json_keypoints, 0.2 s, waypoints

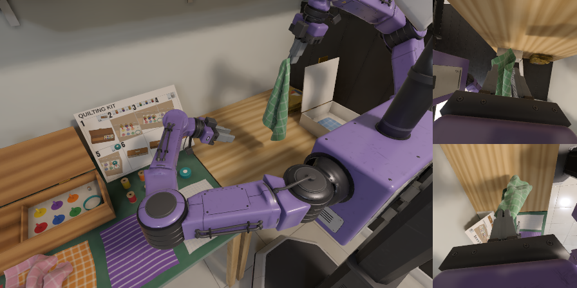R 413 -53 445, 22 12 -97, -98 -1 -22, 2. L 434 187 208, -18 -85 -49, 98 -21 1, 30. Base. Camera -65 541 717, 64 -38 -67, -53 -85 -2
{"right": {"points": [386.7, -67.9, 561.4, 423.6, -53.4, 447.6, 402.2, -53.5, 442.8]}, "left": {"points": [455.5, 289.3, 266.7, 458.3, 181.6, 208.2, 409.5, 192.1, 207.8]}, "base": [0.0, 0.0, 0.000]}

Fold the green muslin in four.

{"right": {"points": [383.8, -70.2, 566.9, 421.7, -52.1, 453.9, 400.0, -56.5, 448.2]}, "left": {"points": [453.9, 289.8, 261.7, 456.7, 178.6, 210.1, 407.8, 188.7, 209.9]}, "base": [0.1, 0.0, 0.000]}
